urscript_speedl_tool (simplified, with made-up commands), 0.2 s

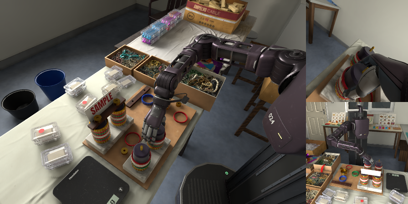R 61 577 371, 11 99 -9, -52 -2 -86, 67, tips 16 2 105, 18 85 106, 3 77 105, -11 85 102, -23 84 88. Base. Camera 693, 6 73 68, 100 -8 0

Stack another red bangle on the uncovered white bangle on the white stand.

speedl(in_tool([0.000, 0.002, 0.008, 0.00, 0.00, 0.00]), a=5)
rq_move(91)
set_thumb([0.000, 0.000, 0.000])
set_index([0.000, 0.000, 0.000])
set_middle([0.000, 0.000, 0.000])
set_ring([0.000, 0.000, 0.000])
set_little([0.000, 0.000, 0.000])
set_base([0.000, 0.000, 0.00])
